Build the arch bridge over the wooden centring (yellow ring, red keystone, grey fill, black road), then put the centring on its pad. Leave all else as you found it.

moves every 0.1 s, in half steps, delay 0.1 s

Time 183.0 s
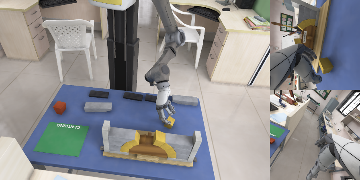C542 R340577497500600500460500408104t509490633i525612635m507613635r489613631e324523604 L553687411557577470547500588060t512488634i526411636m506411636r489457571e570636528

L501542502t502490500i500511500m500511500
L501530502t501491500i500506500m500506500
L502516503t500498499i499502499m500502499
Lt501488498i499505499m500505498r500500498
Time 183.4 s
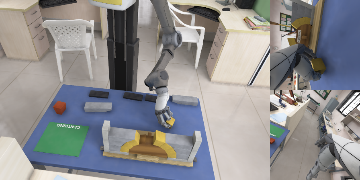C542 R340577497500600500460500408104t509490633i525612635m507613635r489613631e324523604 L553695411557577470547500588044t513481635i526420636m506420636r489457571e566638528

Lt501480496i499509498m500509497r500500497
Lt502477495i499511498m500510497r500500497
Lt502476495i499512498m500512497r500500497
Lt502477495i499513498r500500497
L500498500t502477495r500500497
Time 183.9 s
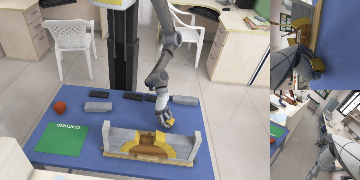C542 R340577497500600500460500408104t509490633i525612635m507613635r489613631e324523604 L553695411557577470547500588042t514479634i526421635m507420635r489457568e565638528

L503490501t502476495i499512498r500499497
L503480501t502476494r500499497
L503458501t502476494r500499497
L500438500501500502500t502476494r500499497
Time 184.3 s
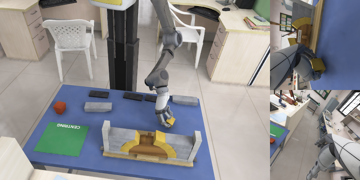C542 R340577497500600500460500408104t509490633i525612635m507613635r489613631e324523604 L553693411557577470547500588042t514480634i526421636m507421636r489456564e566638528

L497418495504498507500t502477494
L492406486508494514500t502477495r500499498
L481404469512490521500t502477495r500498499
L469408456513488527500t502477495e512480418
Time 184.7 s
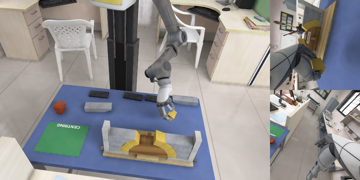C542 R340577497500600500460500408104t509490633i525612635m507613635r489613631e324523604 L552677410553580473545500589042t514479634i526421636m507421636r489455561e573634525

L459416443516488532500t502476495
L455424436516486537500t502477495
L452432430515484540500t502476495m499512496
L452440430514484542500t502476495
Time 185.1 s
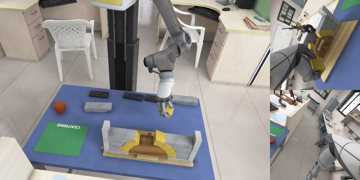C542 R340577497500600500460500408104t509490633i525612635m507613635r489613631e324523604 L543660399535593487537500593042t514479634i526421636m507421636r489453560e573630506

L451446429514484542500t502476495
L449454425513484543500t502476494
L448468423512482546500t502476494
L450488427510482547500t502476494
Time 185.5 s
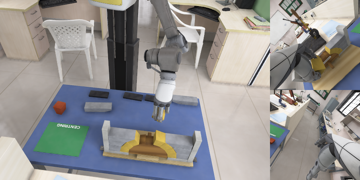C542 R340577497500600500460500408104t509490633i525612635m507613635r489613631e324522604 L531650384505600500526499597042t514479634i526421636m506421635r489453560e563627486

L458524436506484544500t502476494
L467556452505486538500t502477494
L479568475502490524500t501477495
L488562491498494513500t501477495
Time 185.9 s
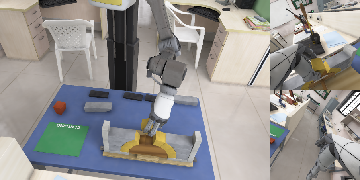C542 R340577497500600500460500408104t509490633i525612635m507613635r489613631e324522604 L521652371475597506516498599042t514479634i526421636m506421635r489453560e551625476

L494546501498496505500t501476495
L497528504t501476495
L499512503t501476494
Lt501476494
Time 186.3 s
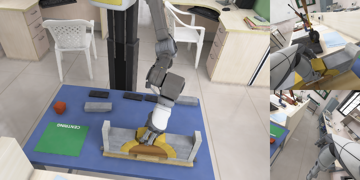C542 R340577497500600500460500408104t509490633i525612635m507613635r489613631e324522604 L518663368465594506512498599042t514480634i526421636m506421635r489453560e548627477

L501498502t501476494
Lt501476494
Lt501476494
Lt501477495
Lt501477495
L500496504t501476494
Lt501476494
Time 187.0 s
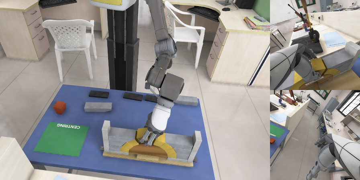C542 R340577497500600500460500408104t509490633i525612635m507613635r489613631e324522604 L517665368466594505512499599042t514479634i526421636m506421635r489453560e548628477

L502498503t501476494
Lt501476495
Lt501476495
L500500500498500501500t501476494
L497506502497498502500t501476494
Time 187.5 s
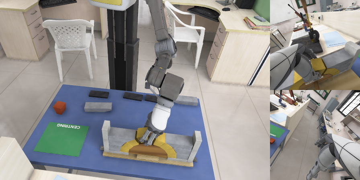C542 R340577497500600500460500408104t509490633i525612635m507613635r489613631e324522604 L517665369466594505512499599042t514479634i526421636m506421635r489453560e548628478

L495510503t501476494
L495510503497500499500t501476494
Lt501476495
L501500502t501477495
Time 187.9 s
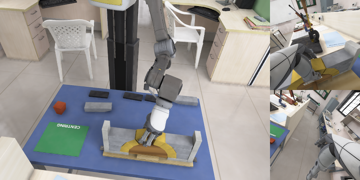C542 R340577497500600500460500408104t509490633i525612635m507613635r489613631e324522604 L516667368465594503511501599042t514479634i526421636m506421635r489453560e547629479

L502498503t501477495
Lt501476494
Lt501476494
L501498502t500488498i499506499m500506499
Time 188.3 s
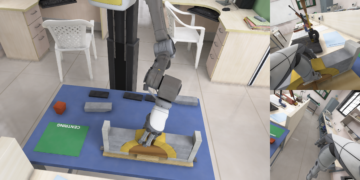C542 R340577497500600500460500408104t509490633i525612635m507613635r489613631e324522604 L516667369466594503511501599042t514479634i526421636m506421635r489453560e547629479

Lt500501500i500501500m500501500
Li500499500m500499500
hold
Lt500499500i500499500m500499500
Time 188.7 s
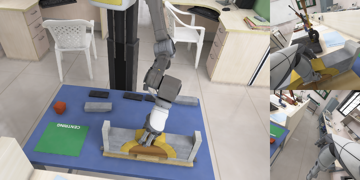C542 R340577497500600500460500408104t509490633i525612635m507613635r489613631e324522604 L516667369466594503511501599045t513482634i526421636m506420636r489453560e546629479

Lt500501500i500499500m500499500
Lt499504500i500495500m500495500
Lt499508500i500491500m500492500r500502505
Lt499509500i500490500m500490500
Li500492500m500492500r500501506
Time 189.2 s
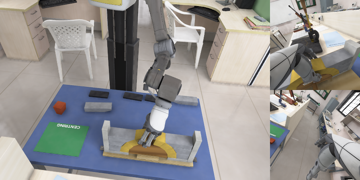C542 R340577497500600500460500408104t509490633i525612635m507613635r489613631e324522604 L516667369466594503511501599055t513486634i526415636m507414636r489454561e546629479

Lr500501506
Lr500501505
L501494502r500501504
L501484502
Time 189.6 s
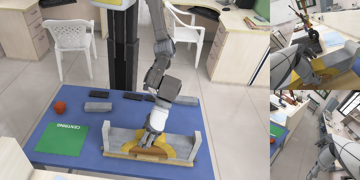C542 R340577497500600500460500408104t509490633i525612635m507613635r489613631e324522604 L516667369466594503511501599069t512492634i526407636m507407636r489456569e546629479

L503464501
L503440501
L492422507
L475410516500502496500
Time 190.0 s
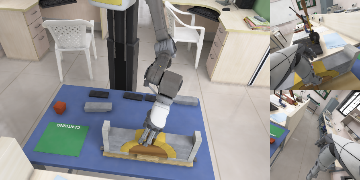C542 R340577497500600500460500408104t509490633i525612635m507613635r489613631e324522604 L516660369466594503511501599069t512492634i526407636m507407636r489456571e548628478

L450420530501504493500
L424446544501504493500
L408474553501504493500
L401492557500506491500
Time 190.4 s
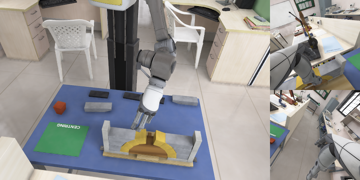C542 R340577497500600500460500408104t509490633i525612635m507613635r489613631e324522604 L506644374470595503513501599069t512492634i526407636m507407636r489456571e546628477

L401502557500506491500
L402510559501504493500
L404514558499504494500
L404516558498504492500
